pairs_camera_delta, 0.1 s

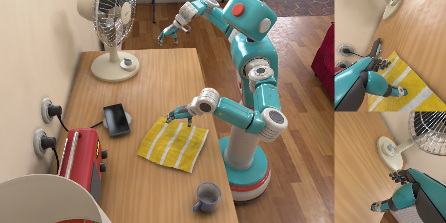R 5 -294 1249, -3 70 71, -99 8 -13, 60, tips 10 -4 82, 14 66 83, 3 65 82, -8 66 80, -18 66 69. L 48 37 978, -3 69 72, 92 29 -25, 57, tips 10 -2 83, 14 -69 82, 3 -69 82, -8 -72 79, -19 -71 66. Camera 1507, 0 -71 -71

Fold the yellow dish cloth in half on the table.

R: position x=+0 y=+0 z=+0 rotation rx=-0.1 ry=+0.0 rz=+0.0 grip=-1 thumb thumb_x=+0 thumb_y=-1 thumb_z=+0 index index_x=+0 index_y=-1 index_z=+0 middle middle_x=+0 middle_y=+0 middle_z=+0 ring ring_x=+0 ring_y=+0 ring_z=+0 little little_x=+0 little_y=+1 little_z=+0 | L: position x=+1 y=+10 z=+11 grip=+6 thumb thumb_x=+0 thumb_y=+12 thumb_z=-3 index index_x=+0 index_y=-3 index_z=-1 middle middle_x=+0 middle_y=-2 middle_z=+0 ring ring_x=+0 ring_y=+0 ring_z=+0 little little_x=+0 little_y=+0 little_z=+0
